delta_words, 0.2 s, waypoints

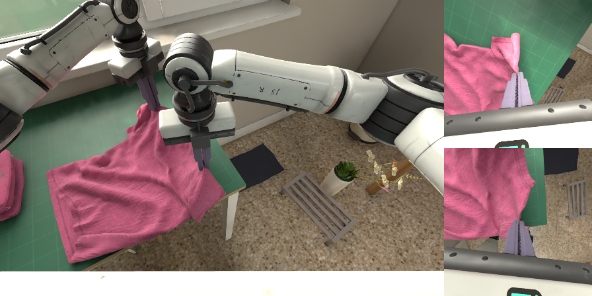R -44 423 251, 0 100 0, 98 0 19, 2. L -198 422 448, 0 100 0, 46 0 89, 2. Base. Head 0 55. Camera 1295, 0 82 57, 100 0 0

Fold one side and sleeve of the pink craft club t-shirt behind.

R up 7 ccw 2 close 2 L left 2 up 6 near 1 tipright 1 close 2 B500500500
